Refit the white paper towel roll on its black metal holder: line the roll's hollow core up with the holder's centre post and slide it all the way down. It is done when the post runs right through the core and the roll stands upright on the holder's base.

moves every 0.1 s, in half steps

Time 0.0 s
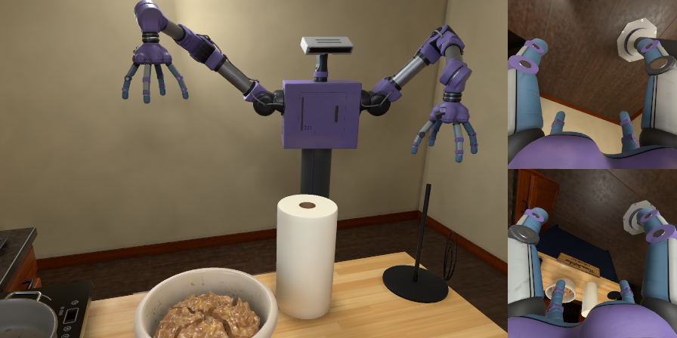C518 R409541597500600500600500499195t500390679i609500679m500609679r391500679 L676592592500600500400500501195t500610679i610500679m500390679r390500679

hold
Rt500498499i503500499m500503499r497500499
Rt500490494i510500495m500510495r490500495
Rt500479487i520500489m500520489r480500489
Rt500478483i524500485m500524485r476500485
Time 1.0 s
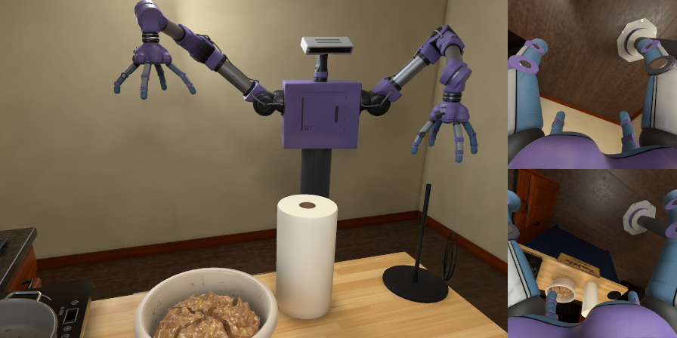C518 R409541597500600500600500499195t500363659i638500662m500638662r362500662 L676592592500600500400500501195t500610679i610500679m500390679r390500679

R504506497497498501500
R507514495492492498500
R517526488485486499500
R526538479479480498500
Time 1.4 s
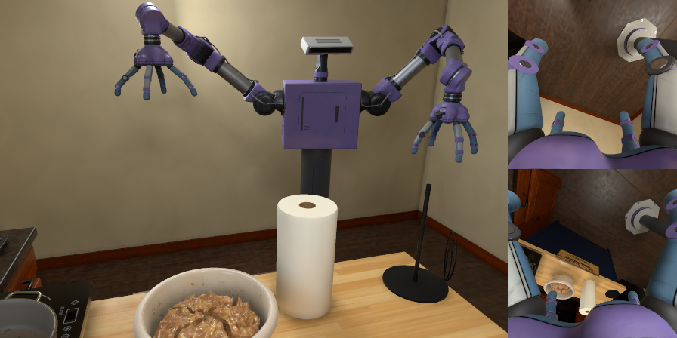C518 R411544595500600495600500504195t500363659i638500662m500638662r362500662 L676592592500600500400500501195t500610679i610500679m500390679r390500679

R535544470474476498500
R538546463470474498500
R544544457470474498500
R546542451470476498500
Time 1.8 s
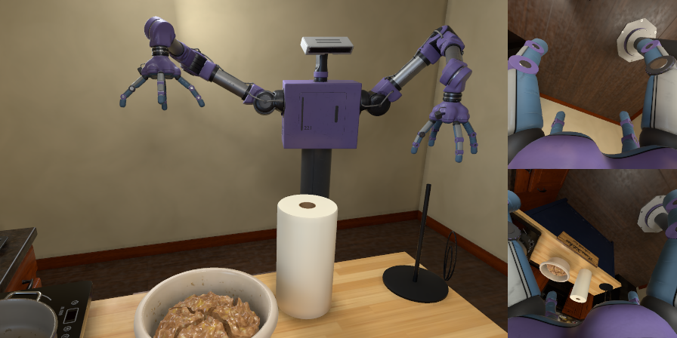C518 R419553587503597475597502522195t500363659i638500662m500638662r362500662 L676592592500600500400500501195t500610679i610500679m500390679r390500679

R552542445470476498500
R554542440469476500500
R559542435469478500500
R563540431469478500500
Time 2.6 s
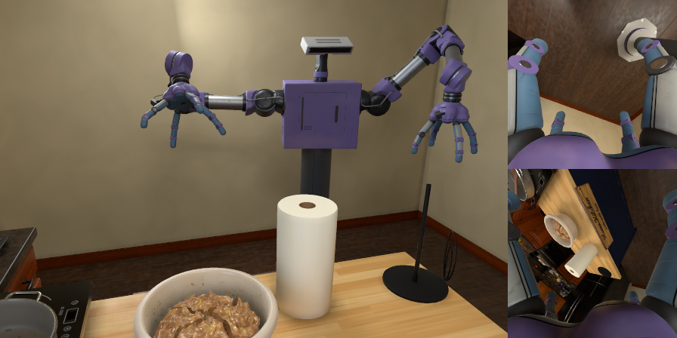C518 R444569559516579440585520549195t500363659i638500662m500638662r362500662 L676592592500600500400500501195t500610679i610500679m500390679r390500679

R570536425469480500500
R572536426468482502500
R573536429468484502500
R576538428468484502500
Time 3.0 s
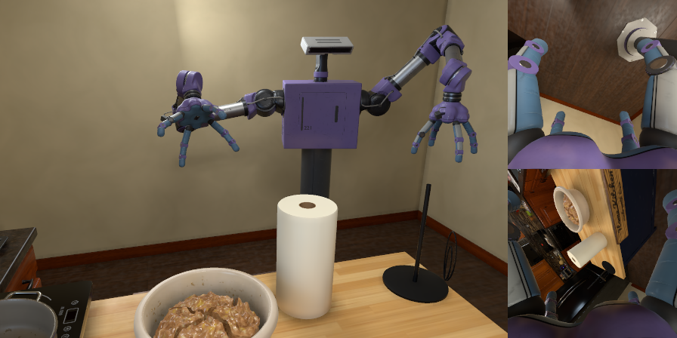C518 R459576543524564427578532554195t500363659i638500662m500638662r362500662 L676592592500600500400500501195t500610679i610500679m500390679r390500679

R577540431468484502500
R579538434466486501500
R580538437466488501500
R579540439466490501500
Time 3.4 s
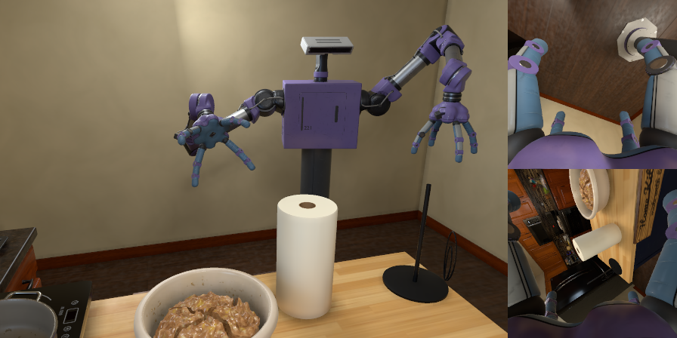C518 R475583529531546417571546553195t500363659i638500662m500638662r362500662 L676592592500600500400500501195t500610679i610500679m500390679r390500679

R581542440464490500500
R582542442464492500500
R583542445466496501500
R584540448466498501500
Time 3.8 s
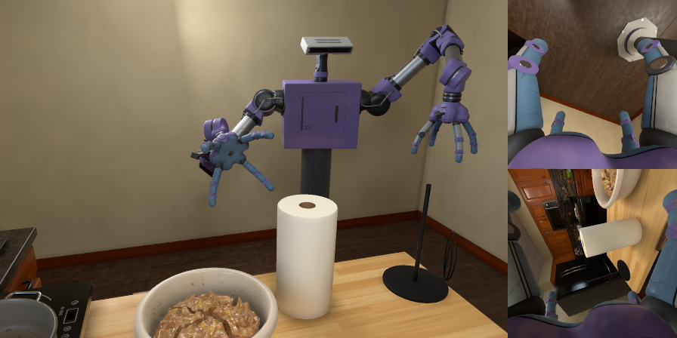C518 R493590516536525410567559544195t500363659i638500662m500638662r362500662 L676592592501600500400501501195t500610679i610500679m500390679r390500679

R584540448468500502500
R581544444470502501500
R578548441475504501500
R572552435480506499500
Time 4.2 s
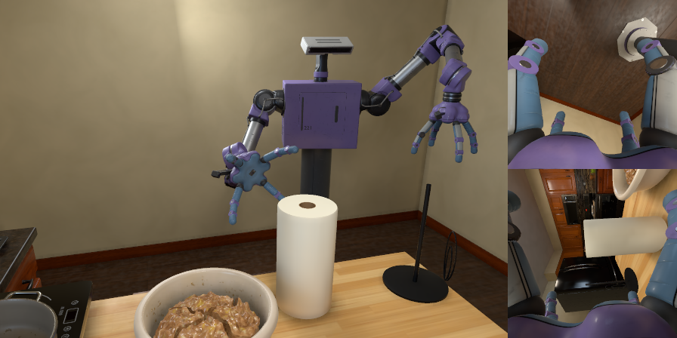C518 R510598504536506407566569530195t500363659i638500662m500638662r362500662 L676592592501600500400501501195t500610679i610500679m500390679r390500679

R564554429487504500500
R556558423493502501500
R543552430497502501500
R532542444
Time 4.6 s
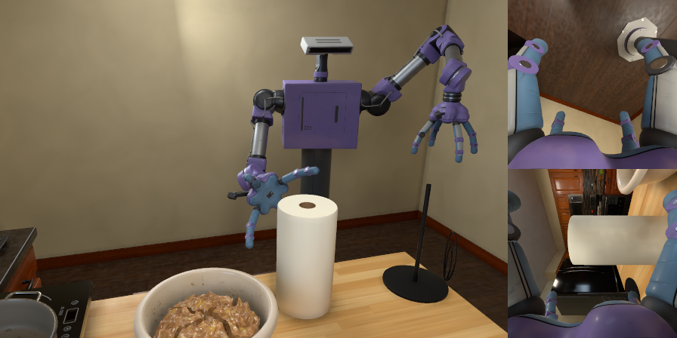C518 R522608489534500406566571524195t500363659i638500662m500638662r362500662 L676592592501600500400501501195t500610679i610500679m500390679r390500679

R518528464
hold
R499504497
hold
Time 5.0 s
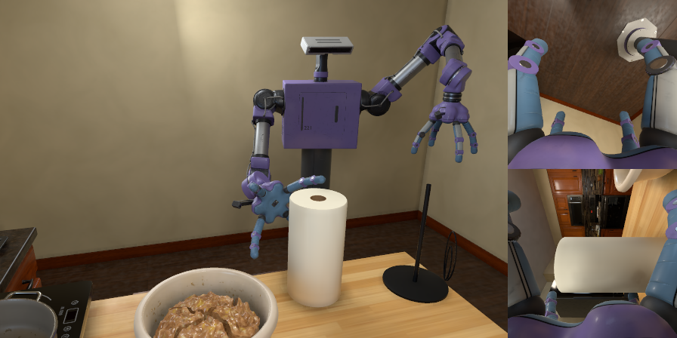C518 R524612485534500406567571524195t500363659i638500662m500639661r362500662 L676592592500600500400500501195t500610679i610500679m500390679r390500679

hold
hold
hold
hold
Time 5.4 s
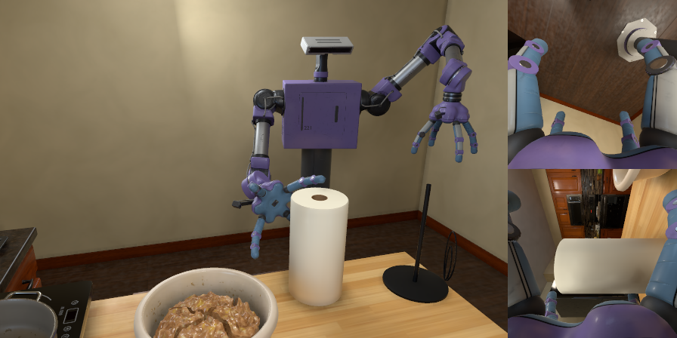C518 R524612485534501406567570525195t500363659i638500662m498639661r362500662 L676592592500600500400500501195t500610679i610500679m500390679r390500679

Rm502498501
R498502504497500501500m503498501
R498504517497496501500
R509512527499488502500
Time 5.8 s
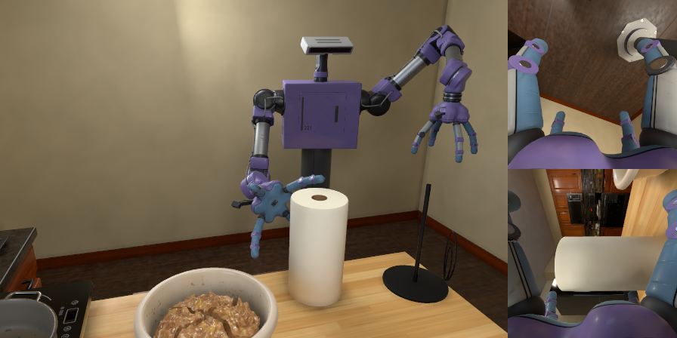C518 R524612487536500407566570526195t500363659i638500662m501637662r362500662 L676592592500600500400500501195t500610679i610500679m500390679r390500679

R531518528499480502500m500501500
R548522510500480500500
R554520484498486499500m499501500
R551514465m499500500
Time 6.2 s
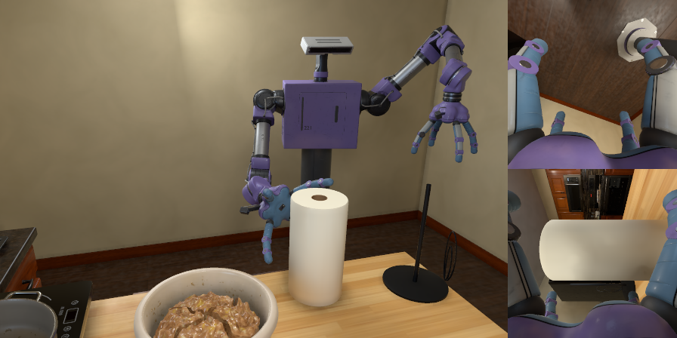C518 R534616487546500411563571533195t500363659i638500662m501639662r362500662 L676592592500600500400500501195t500610679i610500679m500390679r390500679

R542510456
R529504459
R521502466
R515502474t500512511i487500508m500487508r513500508
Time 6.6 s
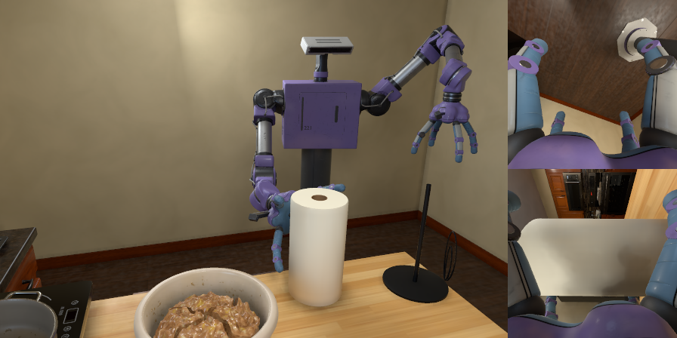C518 R540617479547499412563571533195t500363659i638500662m500638662r362500662 L676592592500600500400500501195t500610679i610500679m500390679r390500679

R510500480
R506500487t500510509i489500507m500489506r511500507
R503500495i499500499m500495502r501500499
Rt500500499i495500502m500495502r505500502
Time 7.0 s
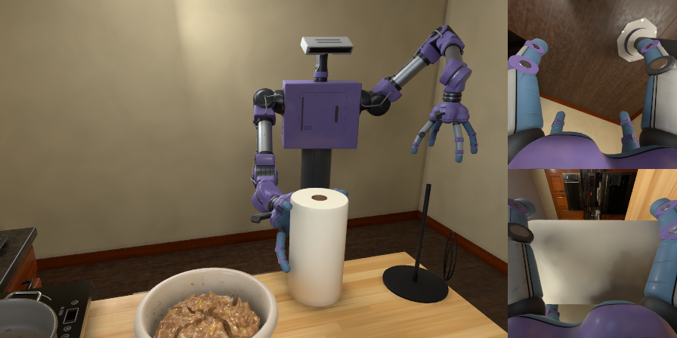C518 R541617477547500412563571533195t500375670i626500669m500624670r374500669 L676592592500600500400500501195t500610679i610500679m500390679r390500679

Rt500501500i498500501m500499501r502500501
Rt500512507i489500508m500488508r511500508
Rt500511507i489500507r511500507
Rt500510507i488500508m500487507r512500508
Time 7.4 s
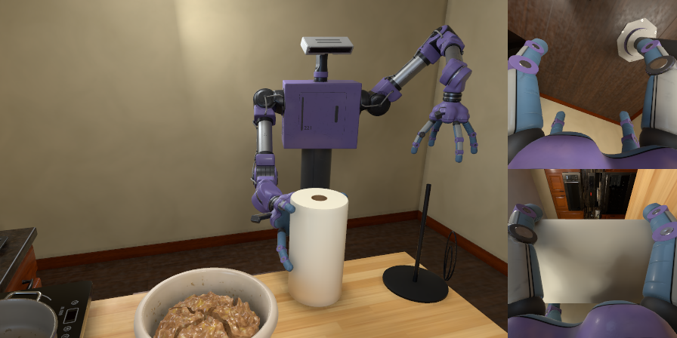C518 R541617477547500412563571533195t500384675i617500675m500616676r384500675 L676592592500600500400500501195t500610679i610500679m500390679r390500679

Rt500496498i499500501m500502499r504500502
Rt500505501i487501504m501486505r512499504
Rt500516504i471501507m501470508r527499507
Rt500525506i458501508m501456508r541499507
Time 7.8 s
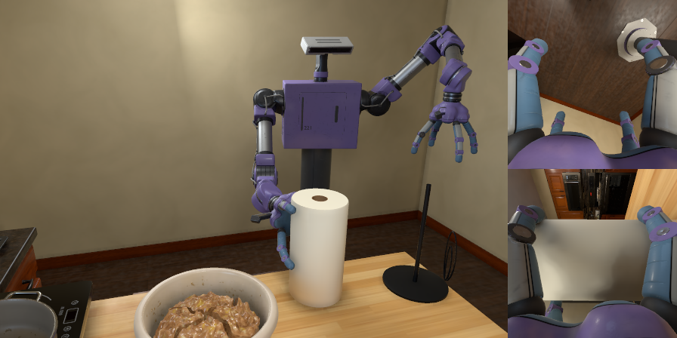C518 R541617477547500412562571533195t500388676i608497678m496607679r393503679 L676592592500600500400500501195t500610679i610500679m500390679r390500679

Rm503461507r537497507
Rt500520505i468507506m508469505r531492505
Ri473510505m512475504r525488504
Ri476511504m512477503r523487503
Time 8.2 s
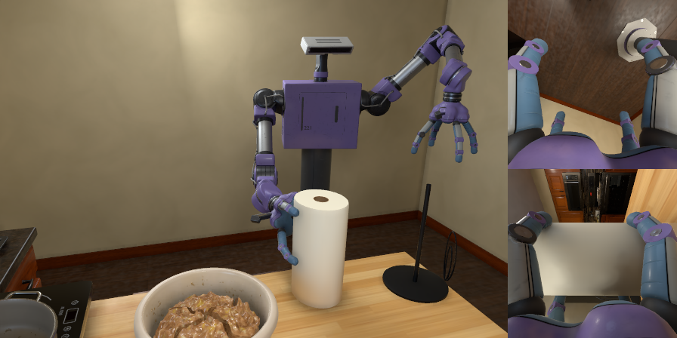C518 R541617477547500412563571533177t500398679i595495681m495595682r405505682 L676592592500600500400500501195t500610679i610500679m500390679r390500679

Rt500513502i477511503r522487502
Ri477510503m511478502r521487502
R500498500m511478502
R500486500m512478502r520487502
R500470500
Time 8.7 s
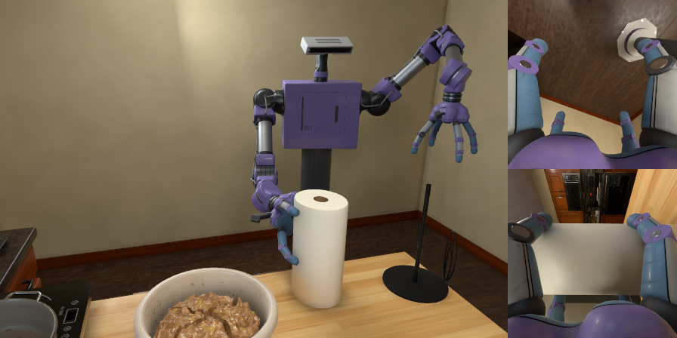C518 R541617477547500412562571533175t500399679i595497682m496594682r407503682 L676592592500600500400500501195t500610679i610500679m500390679r390500679

R500446500t499513503i477510503m512479502r520486502
R500428500
R500408500t499513503m513479502r519484502
R500394500500498500500
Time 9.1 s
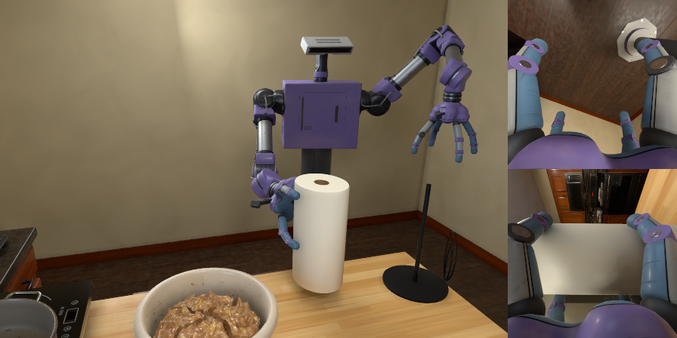C518 R541603477547500412563571533175t500399679i595497682m496594682r407503683 L676592592500600500400500501195t500610679i610500679m500390679r390500679

R500388500500496500500
R500388500500494500500t499514503i477511503m514480502r519483501
R500388500500490500500
R503386499500486500500t499514503m515480502r519482501
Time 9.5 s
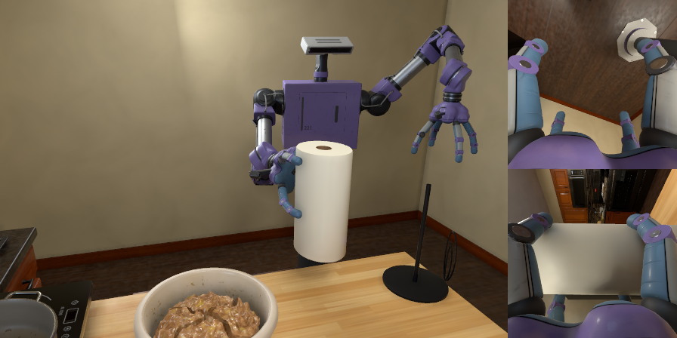C518 R541580477551500414561570536175t500399679i595497682m496594682r407502683 L676592592500600500400500501195t500610679i610500679m500390679r390500679

R504388500500484500500t499514503r518481501
R513390502498484499500t499514503i476511503m516481502
R521392502498482499500t499514503
R530394502500482500500t499515503m517481502r518480501
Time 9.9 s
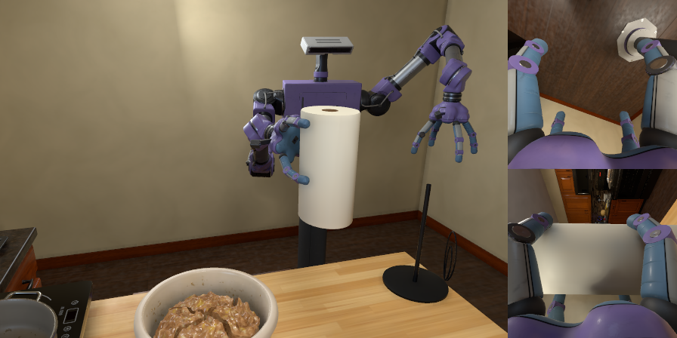C518 R544557477560500420557570543175t500399679i595498682m496594683r407502683 L676592592500600500400500501195t500610679i610500679m500390679r390500679

R542400505500480500500t498515502r518480500
R556408508500480500500t498515502i476511502m518482501
R572422509500480500500t498515503r518479500
R586434511500480500500t498515503
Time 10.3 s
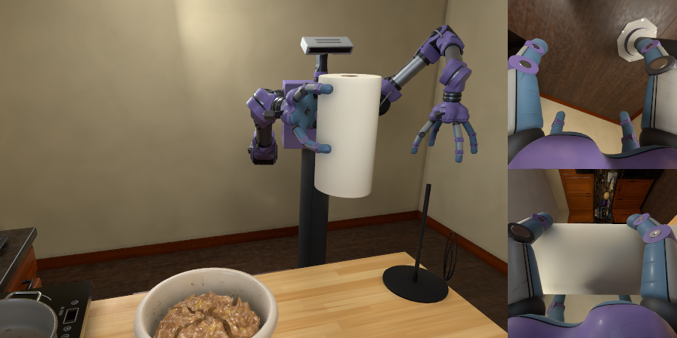C518 R556539479571500430550570551175t500399679i595498682m497593683r407502682 L676592592500600500400500501195t500610679i610500679m500390679r390500679

R597454512498480499500t498515503i476512502m518482501r517478500
R603472513498482499500t498516503m519483501
R606490512500484500500t498516503
R607498513500486500500t498516503
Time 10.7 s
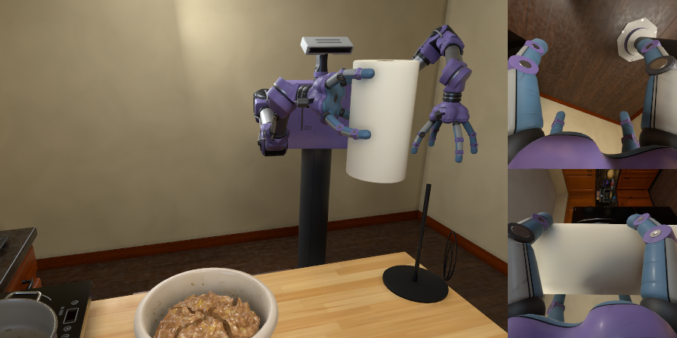C518 R577532481580500440543571556175t500399679i594498682m497593683r407501682 L676592592500600500400500501195t500610679i610500679m500390679r390500679

R607502513500486500500t498516503m520483501
R605504514500488500500t498516503
R594504513t498516503i475512502
R581502511500496500500t498516503
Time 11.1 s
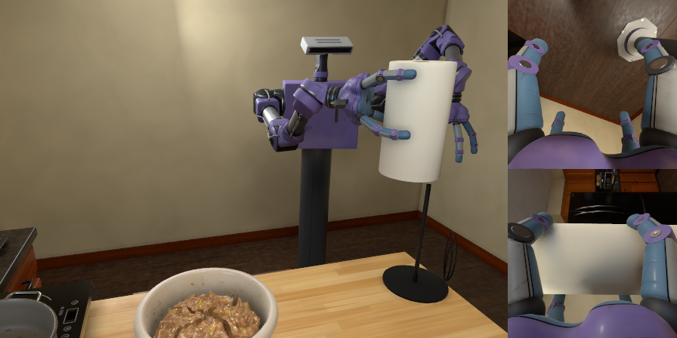C518 R599533484584500446538571560175t500399679i595498682m497593683r407501683 L676592592500600500400500501195t500610679i610500679m500390679r390500679

R564502509t498516503m521483500
R550502507t498516503
R533502505t498516503
R522498504t498516503r516478500
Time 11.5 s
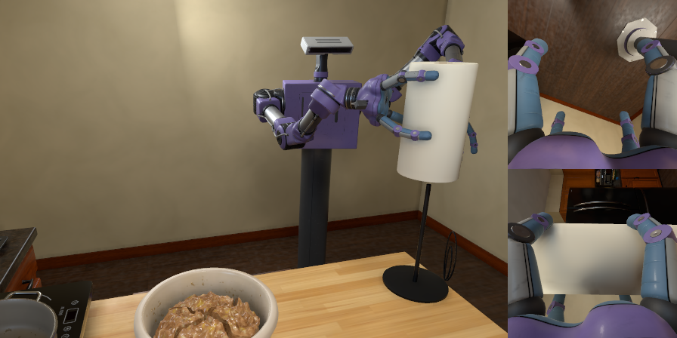C518 R610534485585500447537571560175t500399679i595498682m497593682r407501683 L676592592500600500400500501195t500610679i610500679m500390679r390500679

R510498503t498516503m522483501
Rt498516503
Rt498516503
Rt498516503
Rt498516503
R501506498t498516503
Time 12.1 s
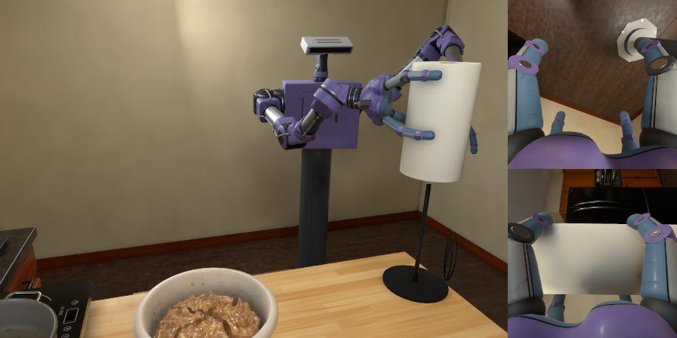C518 R612533485585500447537571560175t500399679i595497681m498594682r407501683 L676592592500600500400500501195t500610679i610500679m500390679r390500679

R501518498t498516503
R502528496t498516503
R501526498t498516503
R500524500t498516503
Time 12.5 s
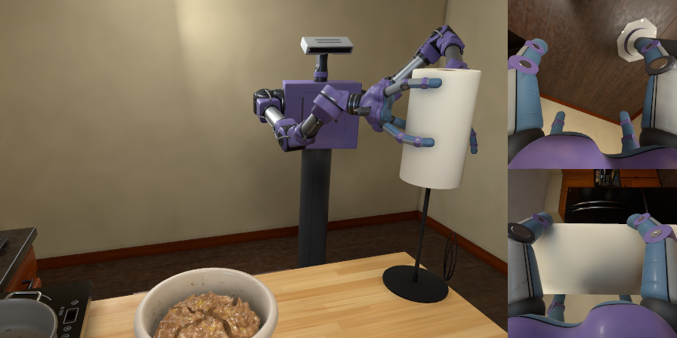C518 R612538485585500447537571560175t500399679i595498681m498594682r407501683 L676592592500600500400500501195t500610679i610500679m500390679r390500679

R499522502t498516503
R500528500t498516503
R500534500t498516503
R502546501t498517503
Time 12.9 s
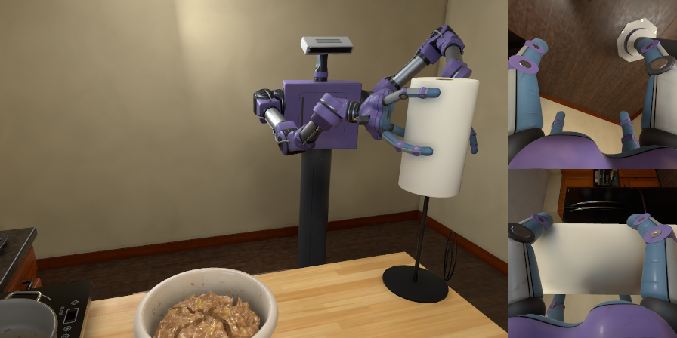C518 R612544485585500447537571560175t500399679i595498681m498594682r407501683 L676592592500600500400500501195t500610679i610500679m500390679r390500679

R502558501t498517503m521483500
R500570500t498517503
R499580502t498517503
R499586502t498517503i475512503m521483501
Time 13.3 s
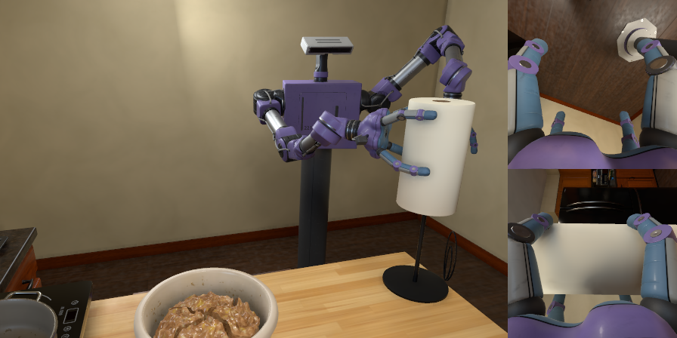C518 R612558485585500447537571560175t500399679i595498681m498594682r407501683 L676592592500600500400500501195t500610679i610500679m500390679r390500679

R500588500t498517503
R500590500t498517503
R500590500t498517503
R500590500t498517503r517478500
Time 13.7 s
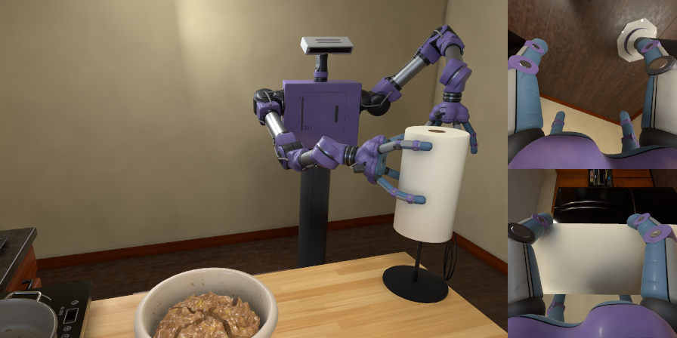C518 R612577485585500447537571560175t500399679i595498682m498594682r407501683 L676592592500600500400500501195t500610679i610500679m500390679r390500679

R500588500t498517503
R499588502t498517503
R501588503t498517503
R500584500t498517503
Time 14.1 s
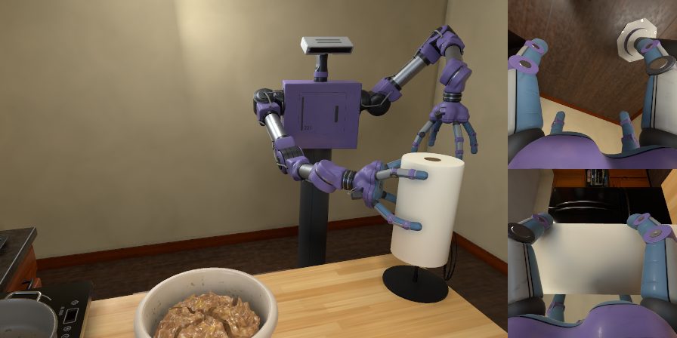C518 R612596485585500447537571560175t500399679i595498682m498594682r407501683 L676592592500600500400500501195t500610679i610500679m500390679r390500679

R500574500t498517503
R500560500t498517503
R500550500t498517503i475513502
R500540500t498517503
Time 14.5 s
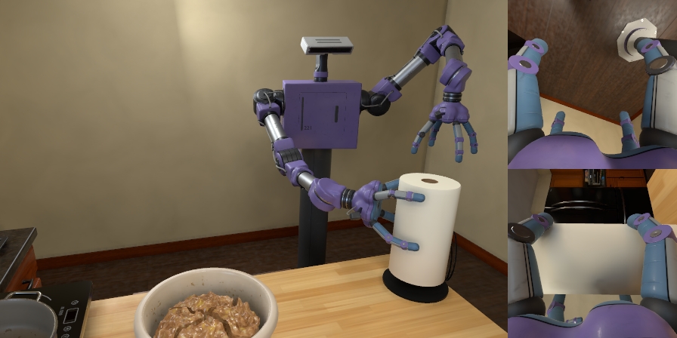C518 R612609485585500447537571560175t500399679i595498682m498594682r407501683 L676592592500600500400500501195t500610679i610500679m500390679r390500679

R500532500t498517504m520483501
R500524500t498517504
R500516500t498517503
R500512500t498517503
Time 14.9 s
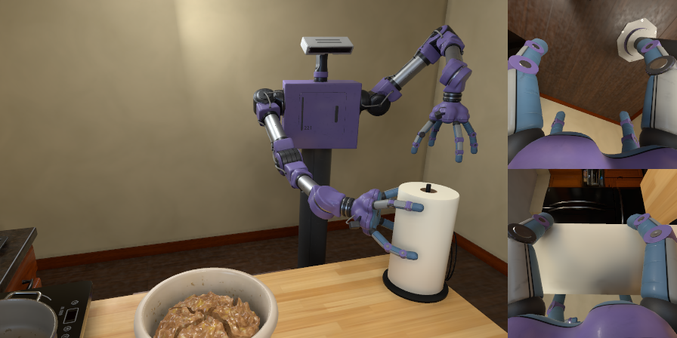C518 R612615485585500447537571560175t500400680i595498682m498594682r407501682 L676592592500600500400500501195t500610679i610500679m500390679r390500679

R500510500t498517503
Rt497517503
Rt497517503
Rt497517503i476513503
Rt497517503
Rt497517503
R500500500500500500500t497517503
